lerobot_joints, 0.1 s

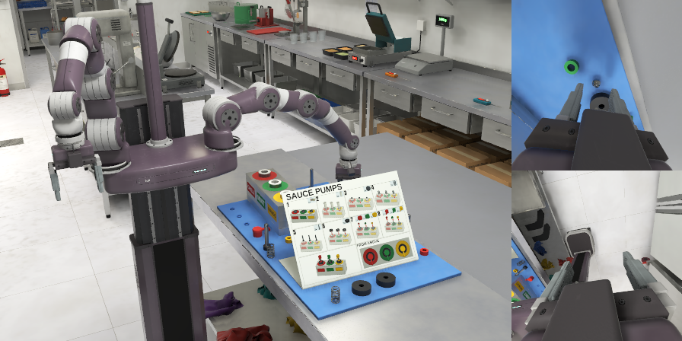R joints 23 6 6 114 0 54 -23, 359 -311 445, 0 0 -100, 0 -100 0, 94. L joints 96 79 15 44 0 41 49, 9 707 72, 0 1 -100, 58 81 0, 49. Torso joints 972. Base. Camera 1785 -412 1023, -86 35 -37, 40 92 -4
{"right_j1.pos": 22.5, "right_j2.pos": 5.9, "right_j3.pos": 6.5, "right_j4.pos": 113.5, "right_j5.pos": 0.0, "right_j6.pos": 54.1, "right_j7.pos": -22.5, "right_grip.pos": 100, "left_j1.pos": 95.6, "left_j2.pos": 79.4, "left_j3.pos": 15.2, "left_j4.pos": 43.6, "left_j5.pos": -0.1, "left_j6.pos": 41.3, "left_j7.pos": 48.9, "left_grip.pos": 53, "t1.pos": 972.1, "forward.pos": 0.0, "left.pos": 0.0, "turn_left.pos": 0.0}

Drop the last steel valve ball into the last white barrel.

{"right_j1.pos": 22.4, "right_j2.pos": 5.9, "right_j3.pos": 6.5, "right_j4.pos": 113.6, "right_j5.pos": 0.0, "right_j6.pos": 54.2, "right_j7.pos": -22.5, "right_grip.pos": 100, "left_j1.pos": 95.6, "left_j2.pos": 81.4, "left_j3.pos": 14.7, "left_j4.pos": 42.1, "left_j5.pos": -0.1, "left_j6.pos": 41.3, "left_j7.pos": 48.9, "left_grip.pos": 53, "t1.pos": 972.0, "forward.pos": -0.1, "left.pos": 0.0, "turn_left.pos": 0.0}
